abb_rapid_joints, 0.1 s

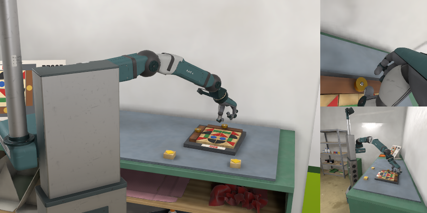R joints 83 78 39 25 1, 166 -785 77, 2 -2 -100, 9 -100 2, 20, tips 20 23 104, 17 72 108, 6 43 74. Torso joints 710. Base. Camera -1351 440 821, 82 -47 -33, -50 -87 2
MoveAbsJ [83.5,77.5,39.5,24.6,1.4], vmax, fine, tool0;
g_MoveTo 20.2;
Set_thumb [19.5,22.6,104.3];
Set_index [16.8,72.2,107.9];
Set_middle [6.3,43.4,74.1];
Set_torso [709.9];
Set_base [0.0,0.0,0.0];

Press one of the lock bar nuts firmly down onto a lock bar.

MoveAbsJ [83.4,77.8,39.0,25.1,1.5], vmax, fine, tool0;
g_MoveTo 21.0;
Set_thumb [17.5,21.7,105.8];
Set_index [16.5,72.7,108.3];
Set_middle [6.3,43.4,74.2];
